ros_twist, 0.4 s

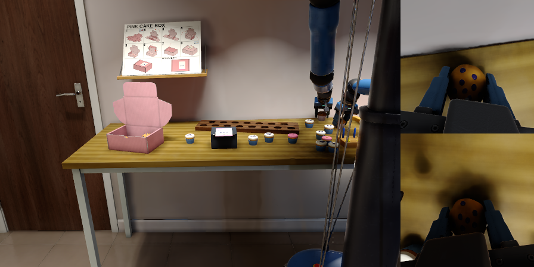R 542 79 31, 31 20 -93, 53 -85 0, 48. L 685 165 31, 53 -1 -85, -1 -100 0, 50. Base. Camera -1121 238 493, 89 34 -31, 35 -94 -4

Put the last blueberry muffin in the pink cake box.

right_twist: {linear: {x: -0.002, y: -0.001, z: 0.062}, angular: {x: 0.00, y: 0.00, z: 0.00}}
right_gripper: {position: 0.047}
left_twist: {linear: {x: -0.004, y: 0.001, z: 0.060}, angular: {x: 0.00, y: 0.00, z: 0.00}}
left_gripper: {position: 0.050}
cmd_vel: {linear: {x: 0.000, y: 0.000}, angular: {z: 0.000}}
